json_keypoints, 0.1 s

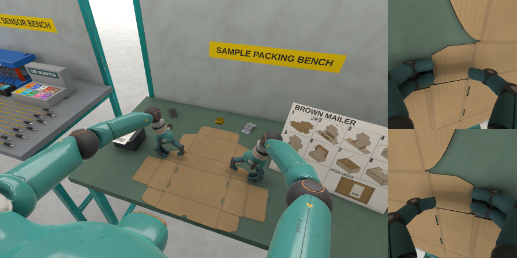R 612 -167 11, 0 33 -94, -1 -94 -33, 51, tips 0 -33 129, 12 35 130, -12 35 130. L 614 152 10, 0 -32 -95, -1 -95 32, 51, tips 0 33 130, 12 -35 130, -12 -35 130. Base. Camera 14 -173 752, 71 26 -65, 34 -94 -1
{"right": {"points": [611.3, -206.8, 124.2, 612.1, -133.7, 22.6, 611.1, -201.1, -0.9], "thumb": [0.0, -33.2, 129.1], "index": [11.5, 35.2, 130.1], "middle": [-11.5, 35.3, 130.2]}, "left": {"points": [613.1, 190.6, 123.9, 613.3, 118.2, 21.9, 613.8, 185.3, -1.1], "thumb": [0.0, 32.9, 130.0], "index": [11.5, -35.1, 130.0], "middle": [-11.5, -35.2, 129.8]}, "base": [0.0, 0.0, 0.000]}

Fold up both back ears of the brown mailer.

{"right": {"points": [611.4, -201.3, 120.8, 611.4, -128.2, 19.8, 610.7, -192.0, -3.6], "thumb": [0.0, -33.3, 129.1], "index": [11.5, 31.6, 131.1], "middle": [-11.5, 31.4, 131.1]}, "left": {"points": [612.9, 184.9, 119.5, 612.5, 111.8, 18.4, 613.3, 175.8, -5.0], "thumb": [0.0, 33.1, 130.2], "index": [11.5, -31.5, 132.0], "middle": [-11.5, -31.6, 131.8]}}
